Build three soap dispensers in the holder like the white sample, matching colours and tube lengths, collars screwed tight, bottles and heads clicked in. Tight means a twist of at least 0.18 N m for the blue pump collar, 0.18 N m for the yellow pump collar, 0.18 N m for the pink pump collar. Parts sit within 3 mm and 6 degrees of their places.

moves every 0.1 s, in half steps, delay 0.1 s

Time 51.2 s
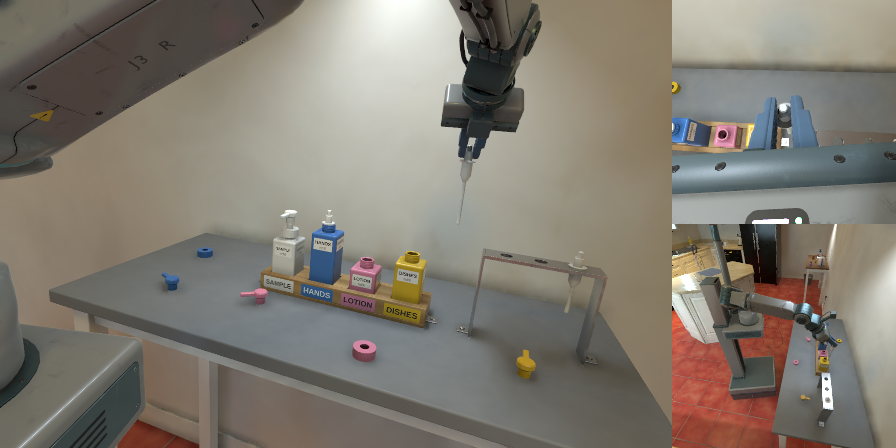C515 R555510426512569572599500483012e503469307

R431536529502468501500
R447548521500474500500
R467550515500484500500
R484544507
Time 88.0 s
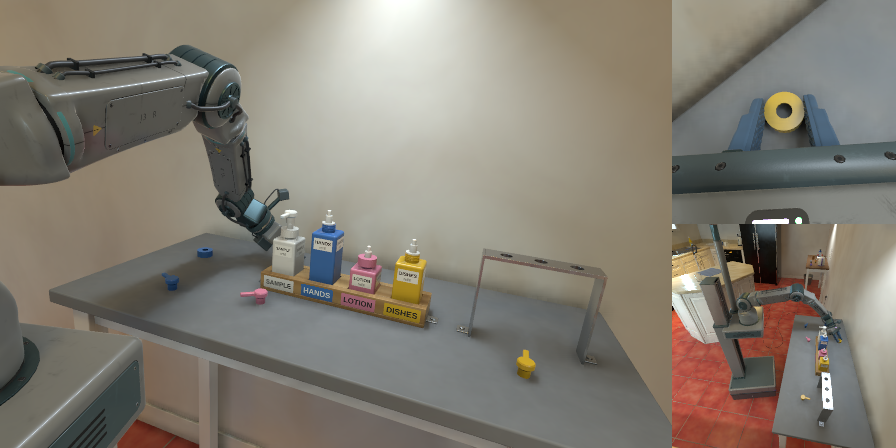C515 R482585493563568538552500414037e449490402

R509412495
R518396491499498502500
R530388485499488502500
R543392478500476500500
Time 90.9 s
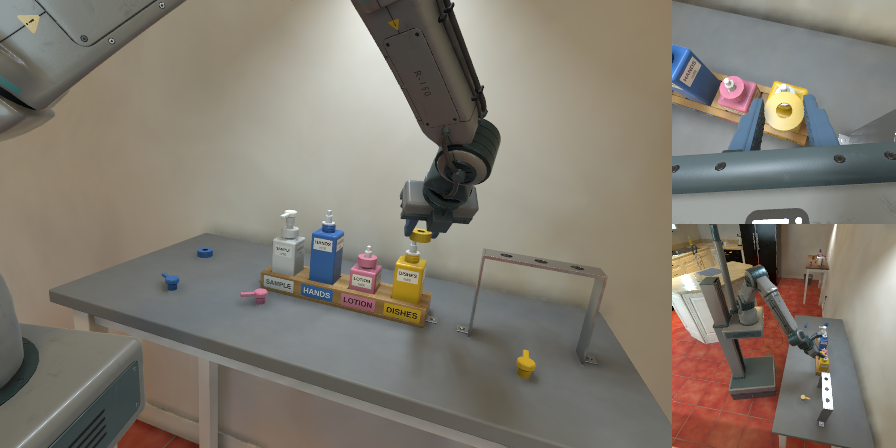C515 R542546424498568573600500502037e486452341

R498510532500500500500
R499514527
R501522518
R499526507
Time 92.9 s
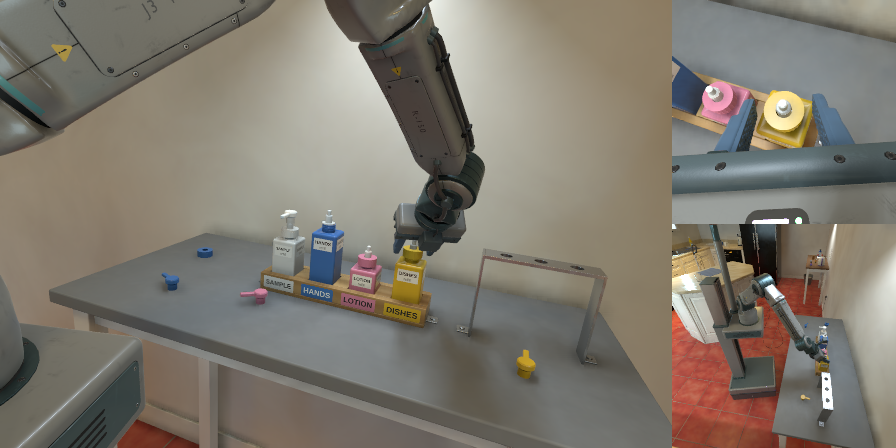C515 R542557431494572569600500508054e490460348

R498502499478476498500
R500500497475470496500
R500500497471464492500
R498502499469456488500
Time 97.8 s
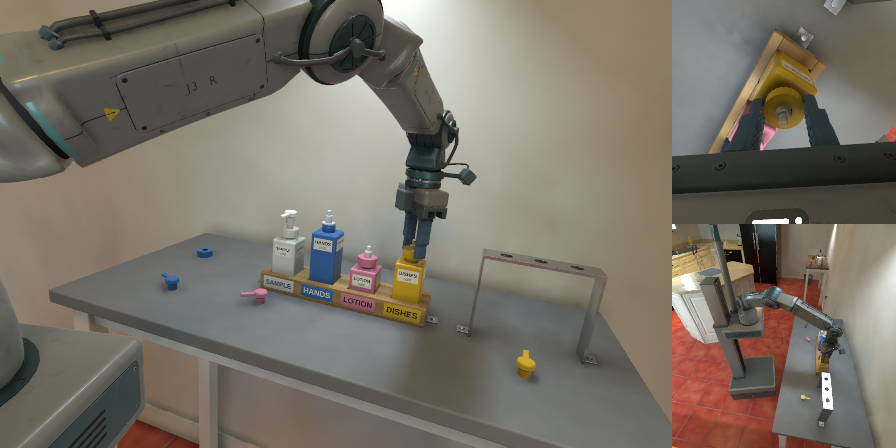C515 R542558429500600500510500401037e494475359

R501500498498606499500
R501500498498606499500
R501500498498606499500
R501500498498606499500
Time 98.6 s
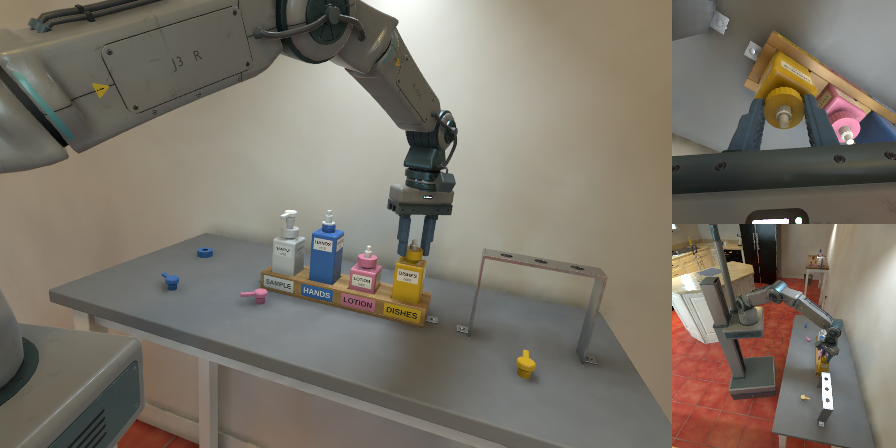C515 R542558429500600500400500491037e487471366

R501502496498606499500
R501502496497606500500
R501502496499606502500
R502502494497606500500
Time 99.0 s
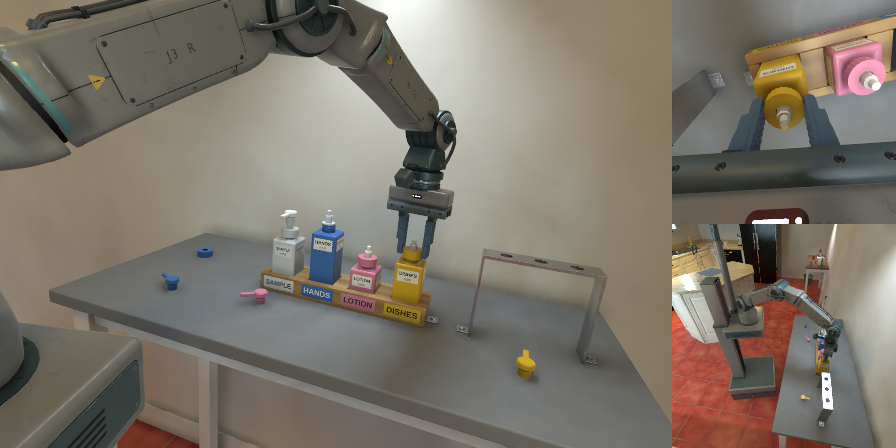C515 R541558429500600501424500565037e484470369

R502502494497606500500
R502502494498606499500
R502502494498608499500
R502502494497608500500
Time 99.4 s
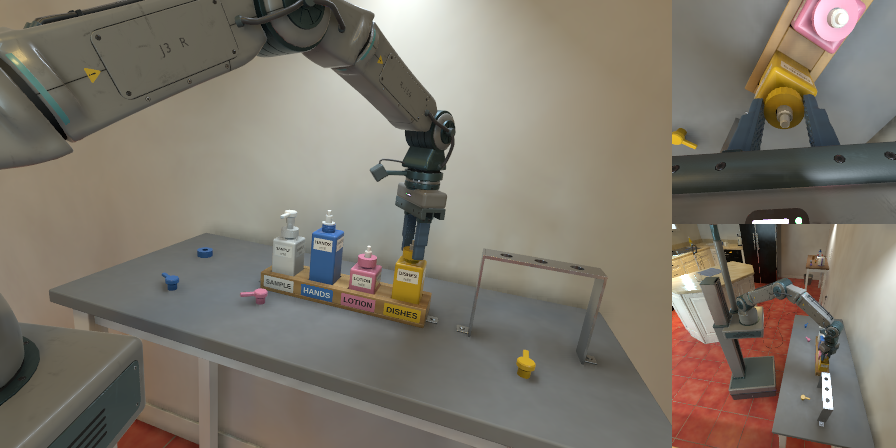C515 R541559429500600501493499600037e480470373

R502502494497606500500
R501502496497606500500
R501502496497606500500
R502502494497606500500
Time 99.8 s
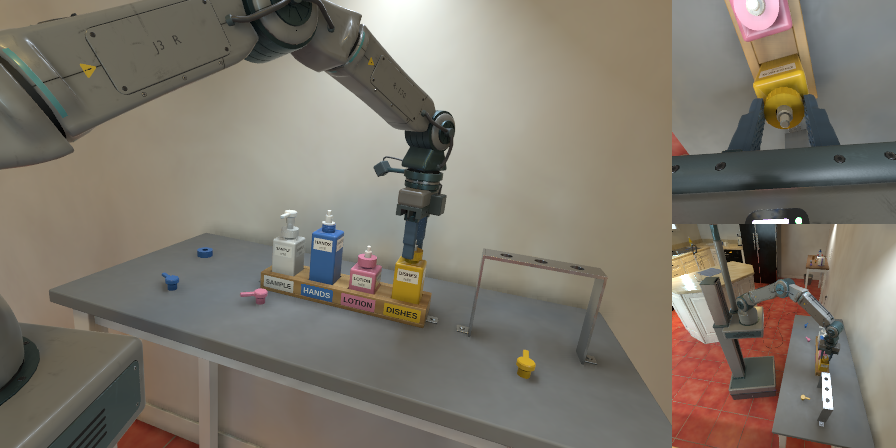C515 R541559430500600501566499575037e476471377

R502502494497606500500e492508514
R502502494496606502500
R502502494496606502500
R502502494496606502500
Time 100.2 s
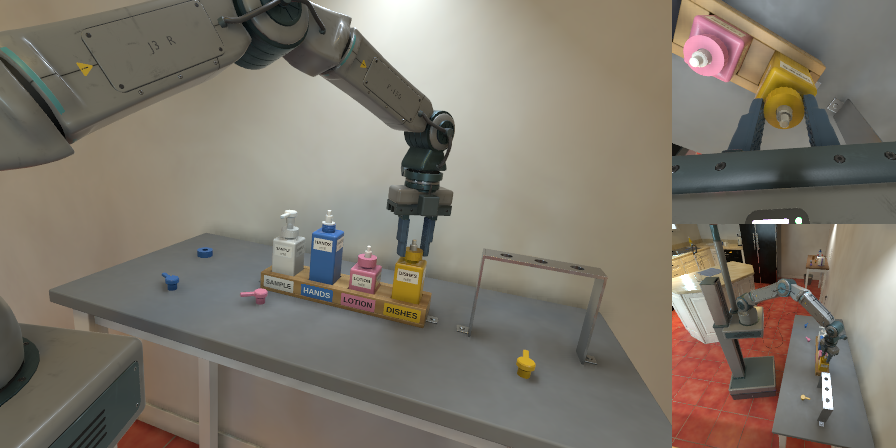C515 R541559430501600501600499505037e473472381

R502502494497604500500
R502502494499590502500
R504502495499568502500
R502502494499538502500
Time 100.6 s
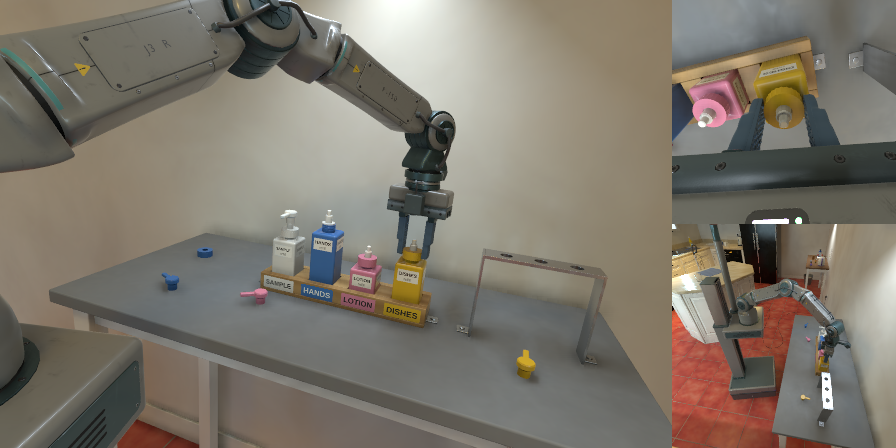C515 R542559430500600500582500443037e471474384

hold
hold
R500500500500500500500
hold
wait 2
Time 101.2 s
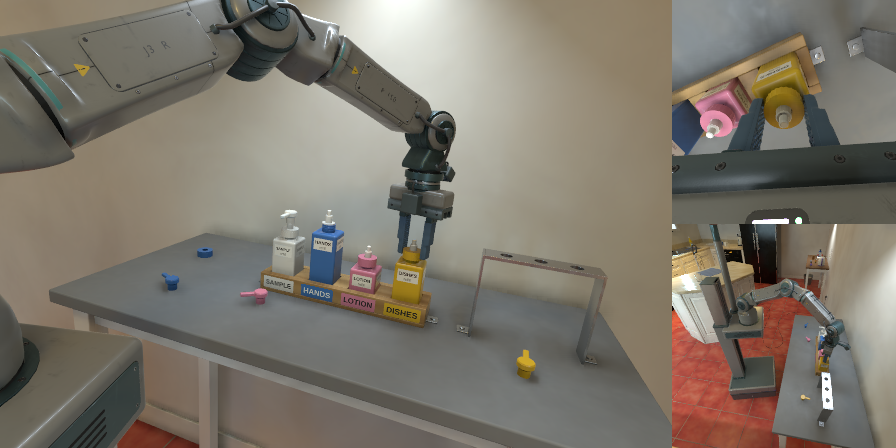C515 R542559430500600500578500438037e471475384

R501500498500500500510
hold
hold
hold
R499500502500496500500
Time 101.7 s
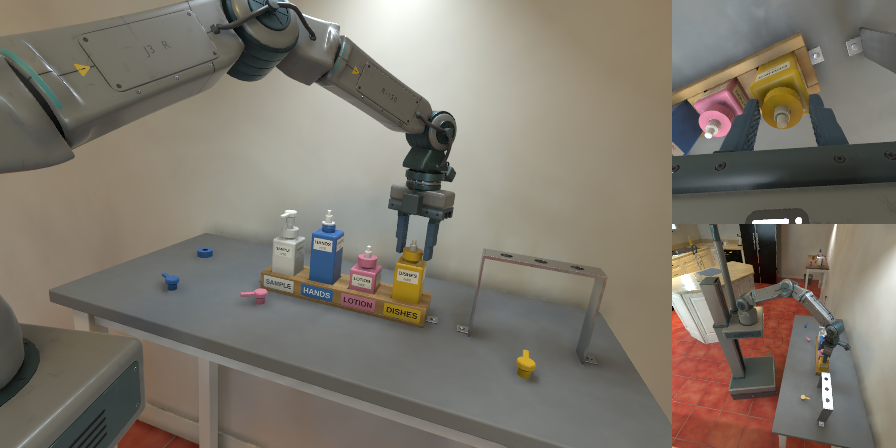C515 R542559430500600500578500438047e471475384

R498500499499478502500
R501500496499452502500
R503502497500424500500
R501500498502404501500
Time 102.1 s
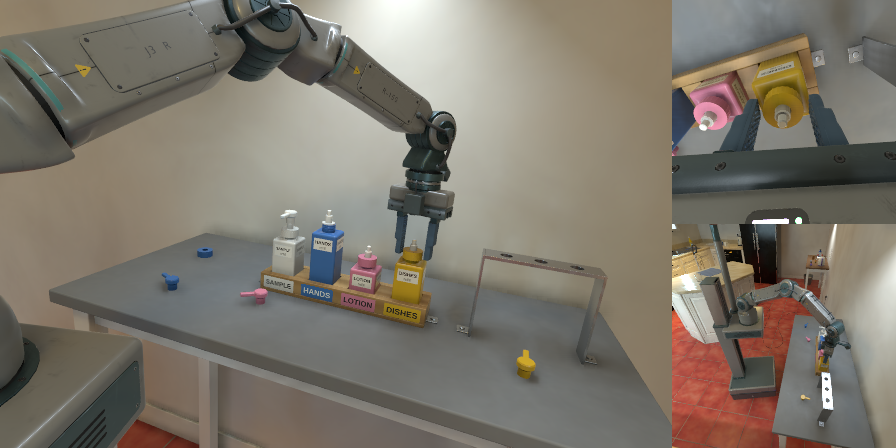C515 R542559429500600500591500459047e472474383

R497500500502396501500
R498500499502394501500
R497500500500394500500
R500500500500394500500
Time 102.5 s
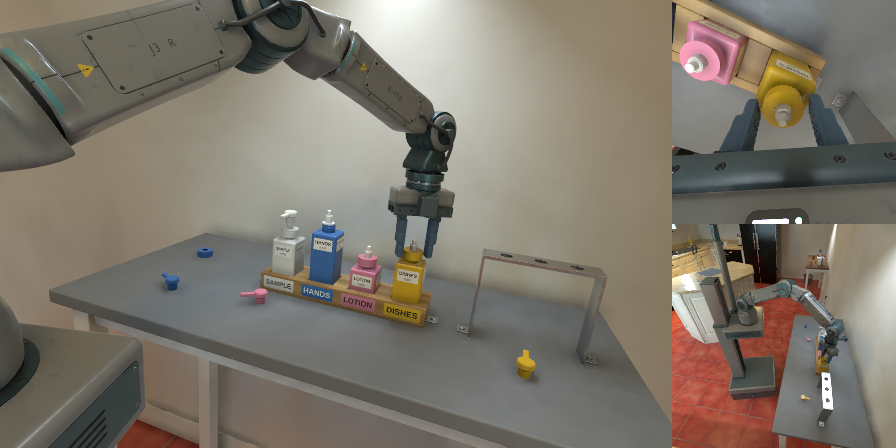C515 R542559429500600500594500535047e475472379

R499500502502392501500
R500500500502392501500
R500500500502394501500
R499500502500394500500
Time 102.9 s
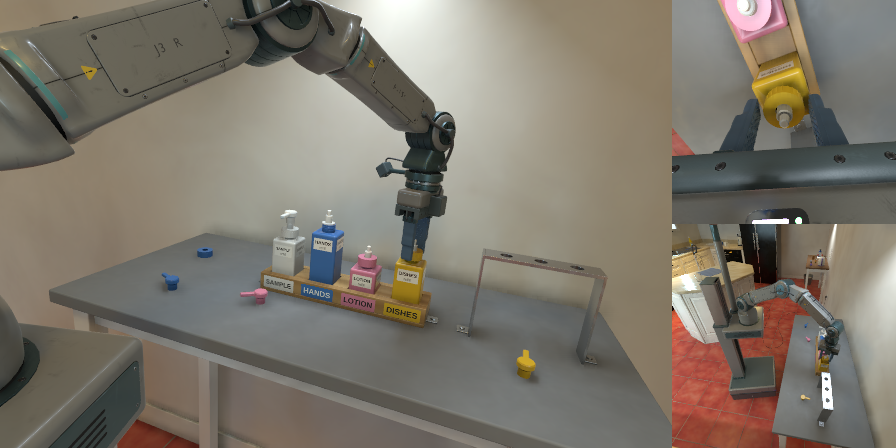C515 R542559429500600500540500592047e478471375

R499500502500394500500
R497500500502394501500
R500500500502394501500
R500500500500392500500
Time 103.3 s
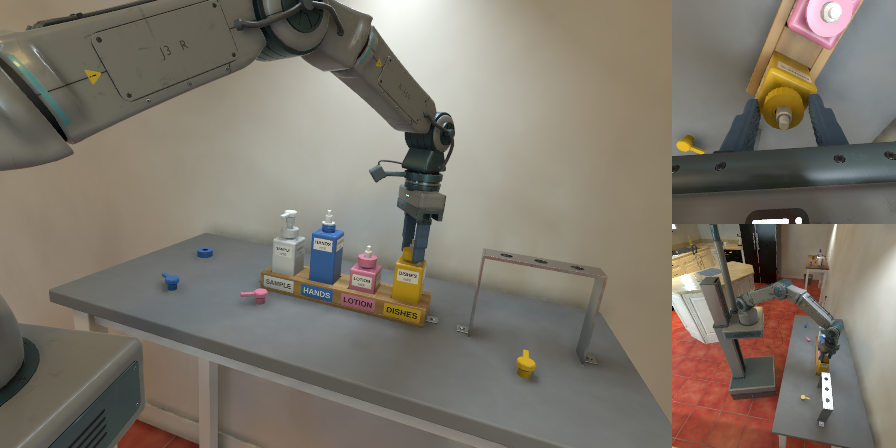C515 R541559429500600500462500593047e482471372

R499500502500392500500
R497500500500394500500
R500500500502394501500
R500500500502394501500
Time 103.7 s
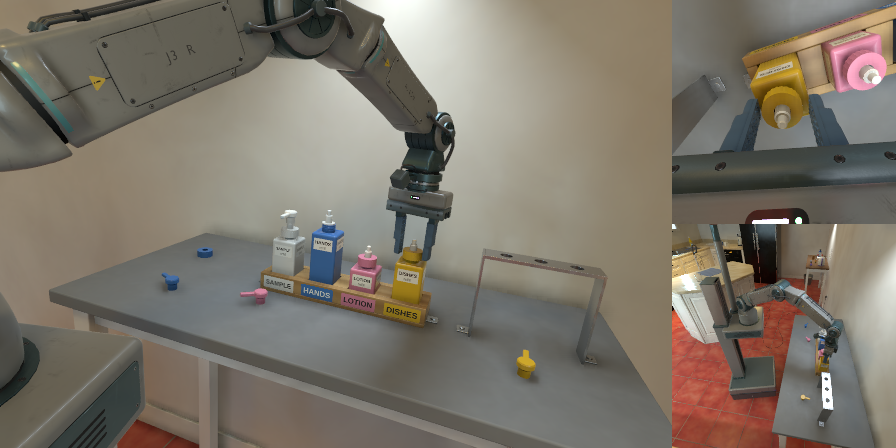C515 R541559429500600500407500537047e485471368

R500500500500408500500
R497500500500426500500
R499500502500456500500
R501500498500484500500
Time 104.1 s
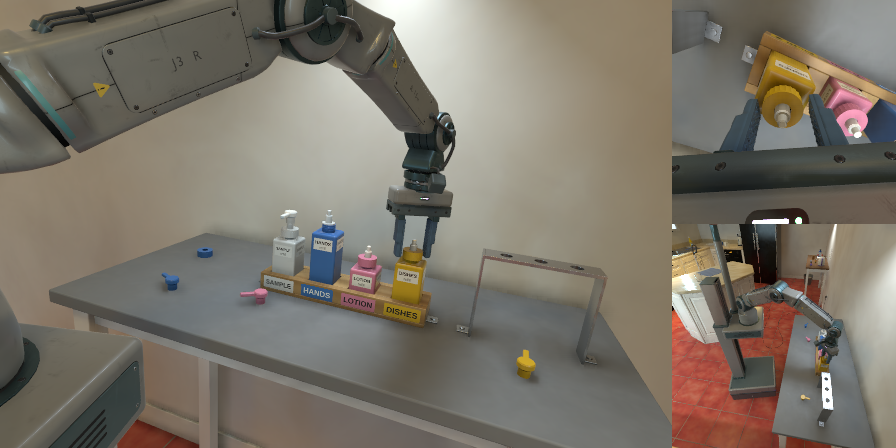C515 R541559430500600500403500475047e487472366

R500500500
hold
R499500502500500500483
R500500500
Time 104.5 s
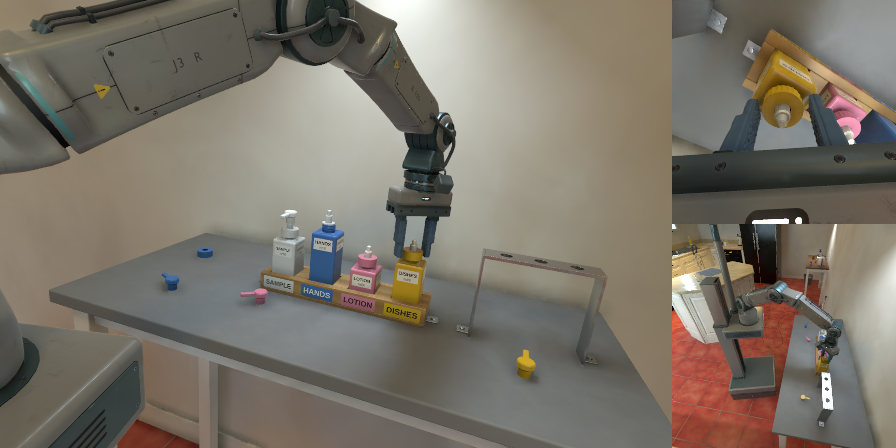C515 R541559430500600500404500472047e487472366

hold
hold
R498500499500502500500
R498500499500522500492
R498500499499546502500
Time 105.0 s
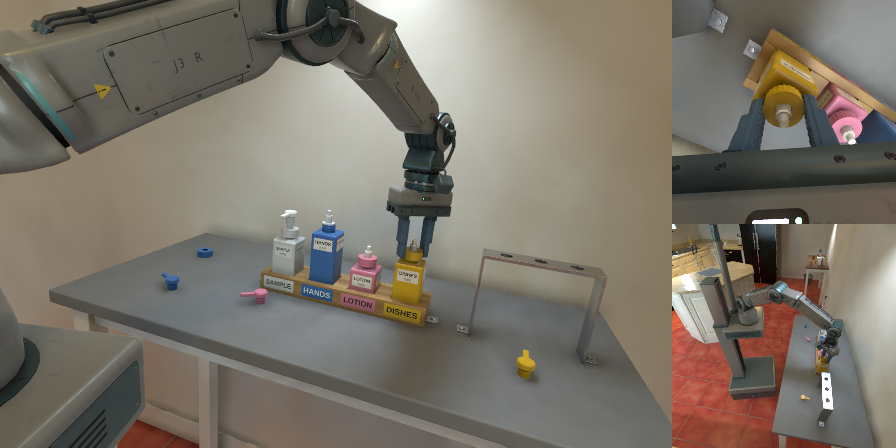C515 R542559430500600500403500474037e487472366

R498500499500570500500
R498500499500590500500e491498511
R498500499497600500500
R498500499497602500500
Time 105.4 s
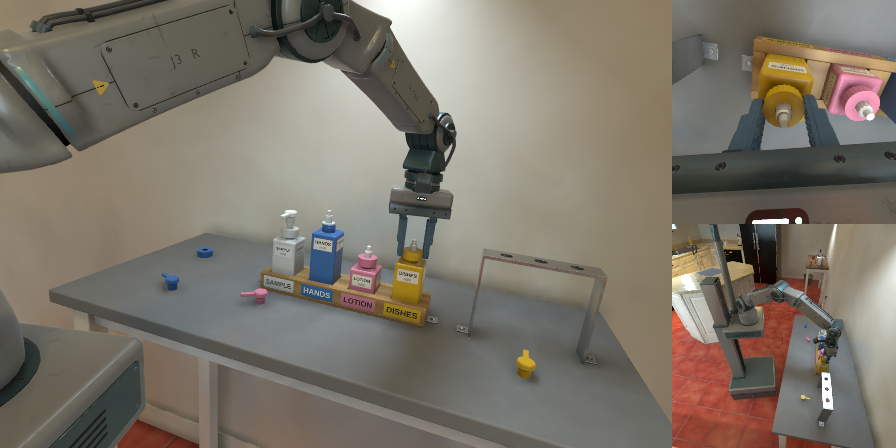C515 R542559430500600500405500530037e485472369

R498500499498602499500
R501500498498602499500
R501500498498602499500
R501500498498600499500
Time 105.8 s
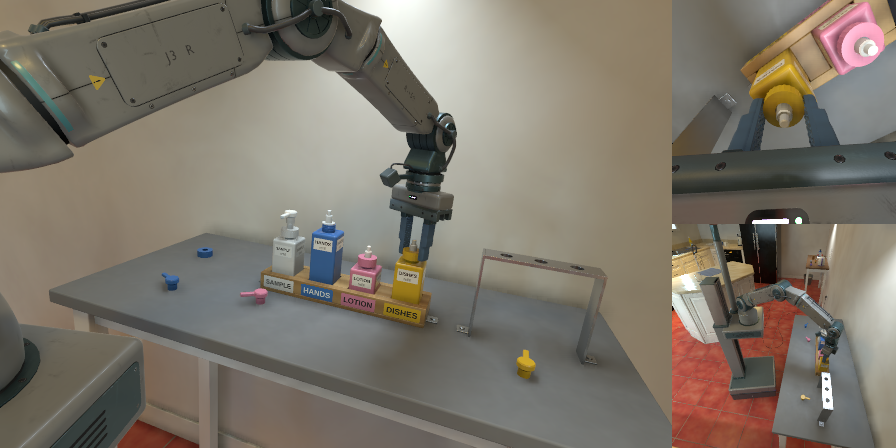C515 R542559430500600500452500588037e482472372

R501500498498600499500
R501500498497600500500
R501500498497600500500
R501500498497602500500
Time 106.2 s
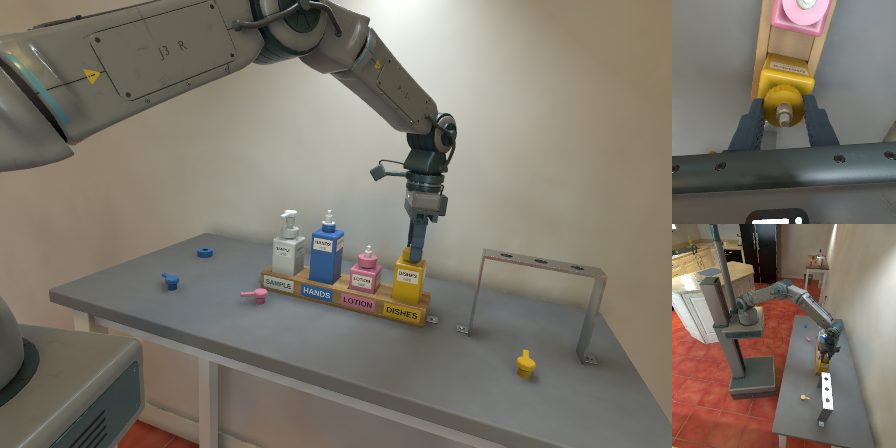C515 R542560429500600501524499597037e478472376

R501500498496602499500
R501500498496600499500
R501500498497600500500
R503500497497600500500e491506511
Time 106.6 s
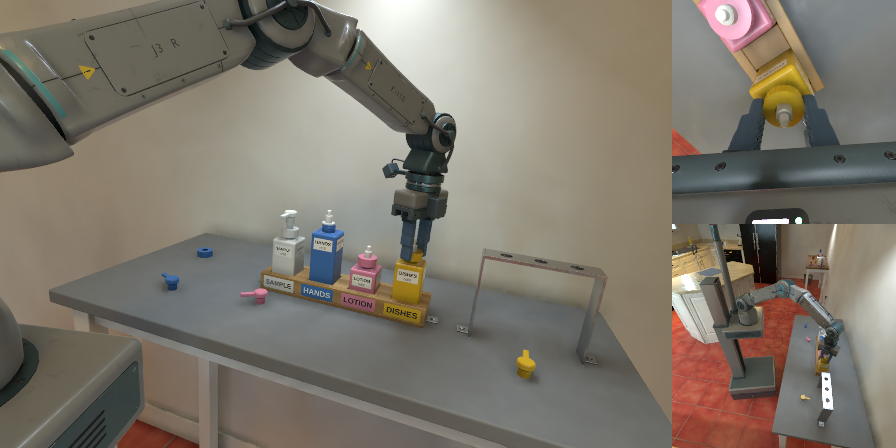C515 R542560429500600501584499554037e475472379

R503500497497582500500
R503500497497560500500
R503500497497546500500
R503500497499540502500
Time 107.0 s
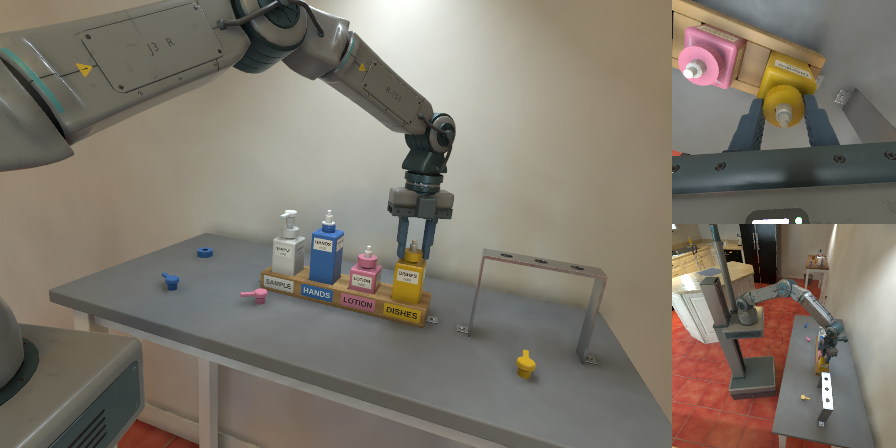C515 R541560429500600500600500502037e473473381

R503500497500538500500
R503500500500536500500
R503500500500534500500
R503500500498530499500
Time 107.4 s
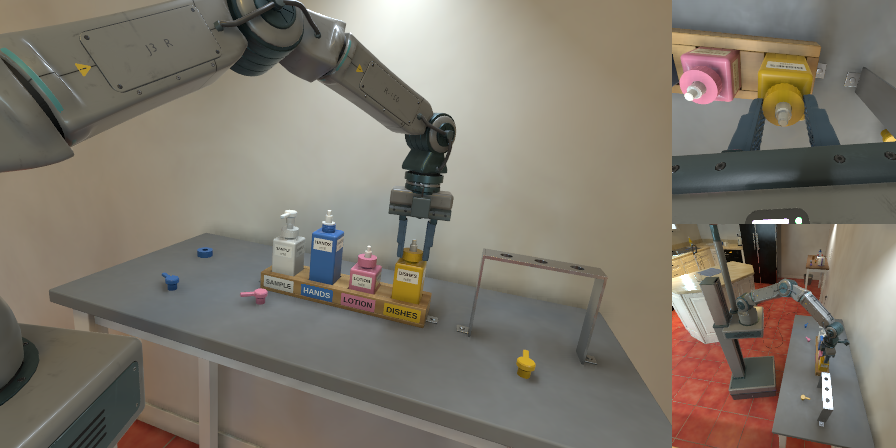C515 R541560429500600500597500477037e472474382

R504500498498522499500
hold
hold
R500500500500500500500
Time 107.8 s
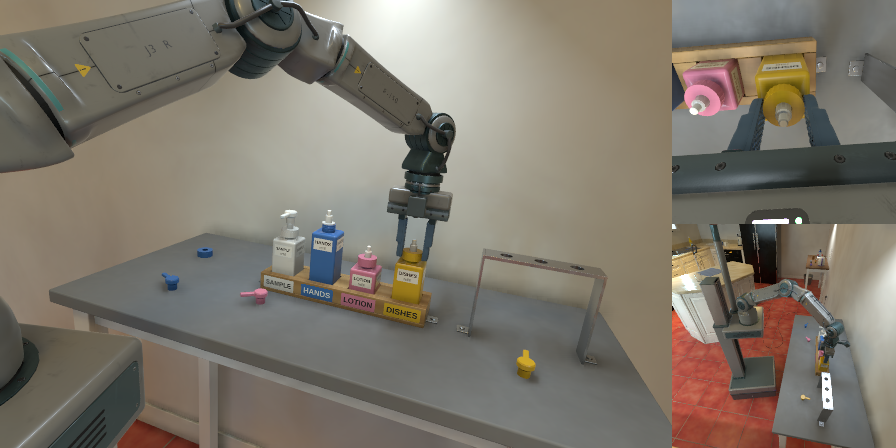C515 R541560429500600500594500467037e472474383

hold
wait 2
R501500498500500500521
hold
R504500498500502500500
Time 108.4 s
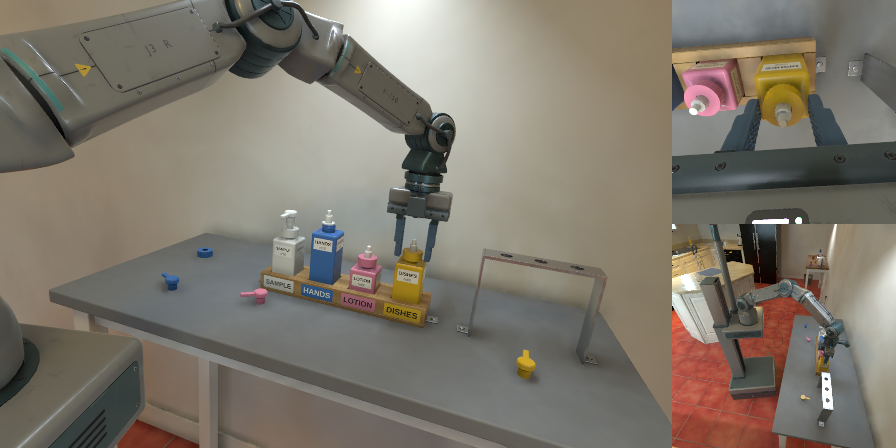C515 R541560429500600500594500466058e472474383

R504500498
hold
R500482500
R499454502
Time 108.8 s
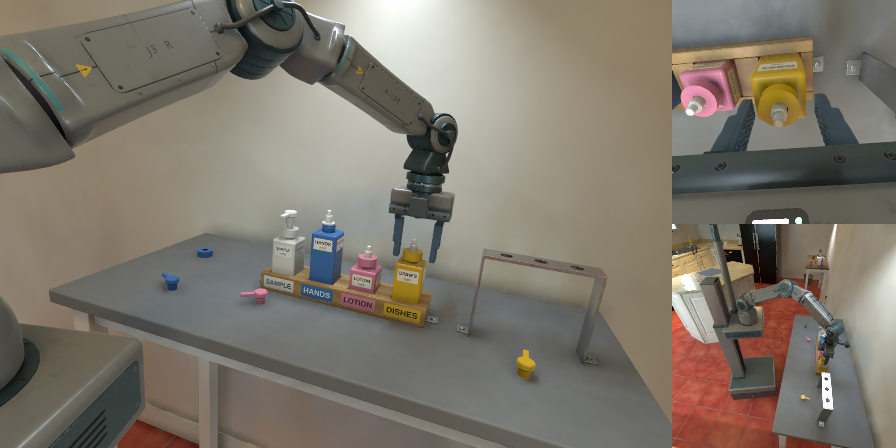C515 R542559429500600500594500466058e472474382

R492426507
R483412515
R462426534505498497500
R439454556514496496500
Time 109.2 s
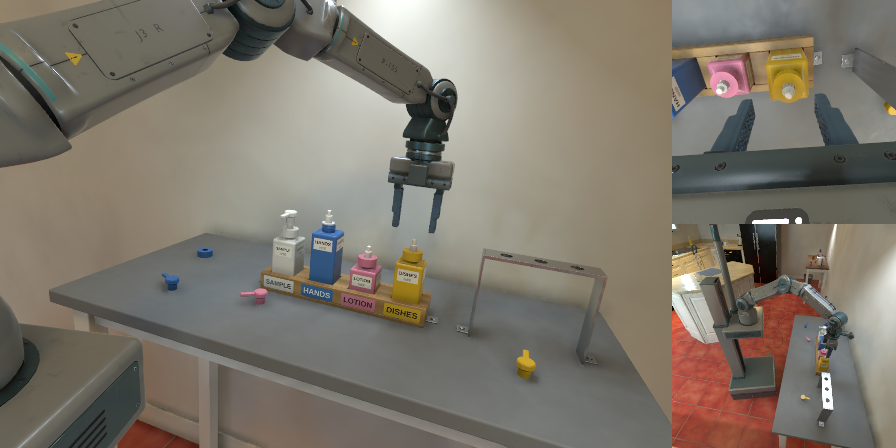C515 R538542432501600502594500466058e467466381

R421484570518492494500
R417504574518492494500
R419516576519492495500
R420522574521492494500
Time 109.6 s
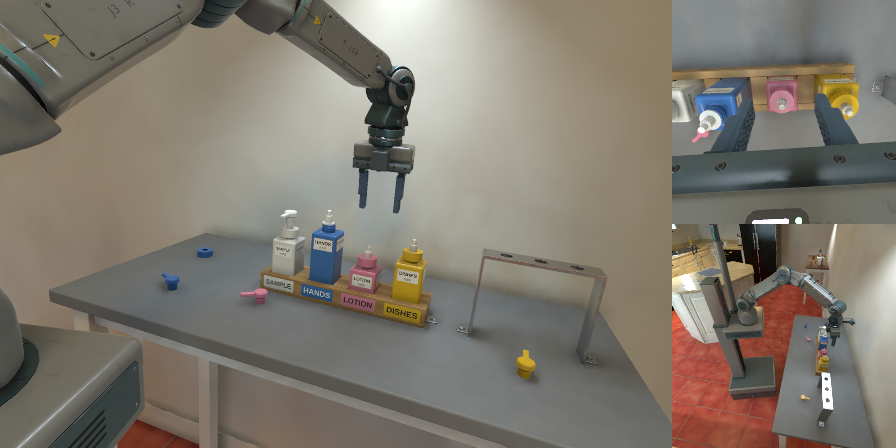C515 R520542448505599515596500472058e455459382

R417524572521492494500
R415526567519492495500
R413524566521492496500
R411524562521492496500
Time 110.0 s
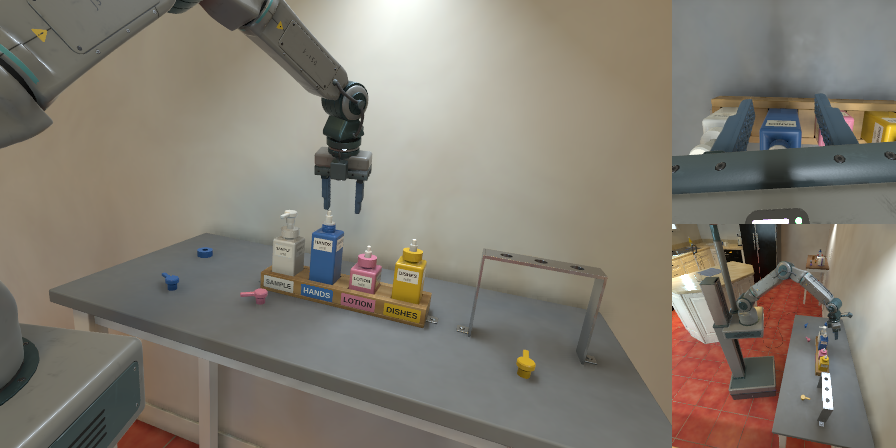C515 R502547463507595531597500477058e446456384

R408524557519492495500
R406524553519492495500
R403524547521492496500
R401524543521492496500
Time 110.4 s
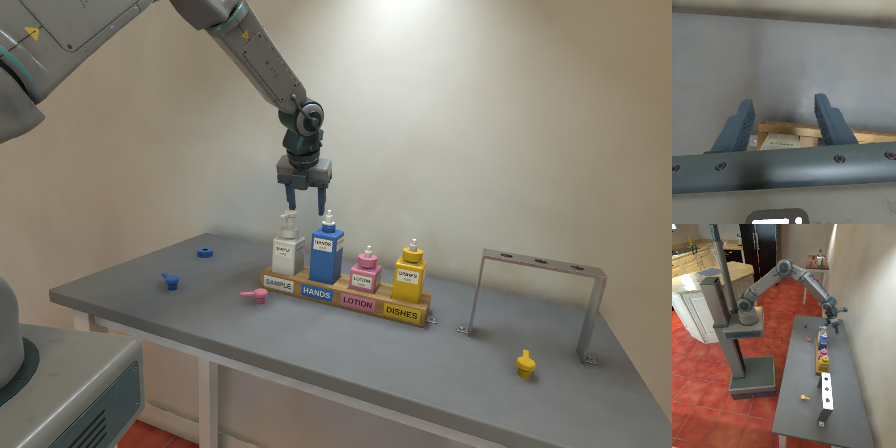C515 R481552475508589545599500483058e438454384

R399524539521492496500
R397524535521492496500
R397522530520492498500
R396522527521492499500
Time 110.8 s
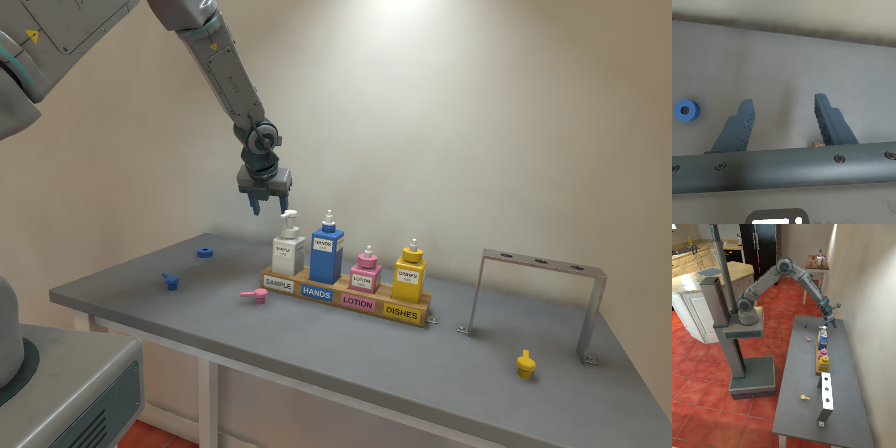C515 R459558483507581559599500489058e436453384

R396524524521492499500
R397526522521492499500e549526509
R397532522521492499500e545542521
R402540523521490499500
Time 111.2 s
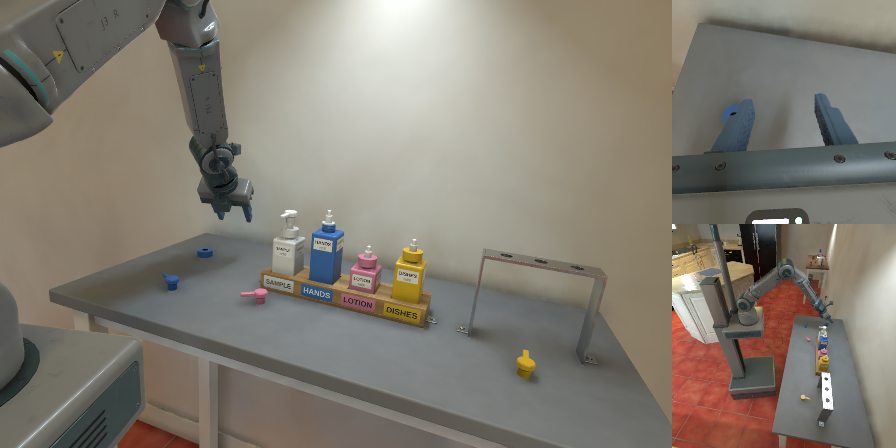C515 R436564488504571571600500495058e445458386

R420550520518492499500
R440556514514494501500
R461554507510496500500
R482544503
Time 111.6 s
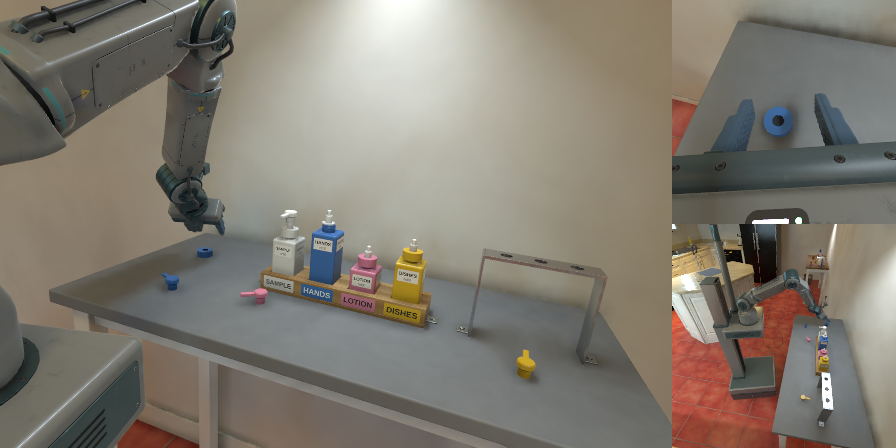C515 R423575491501563578600500499058e450472394

R494528501
hold
hold
R500504500
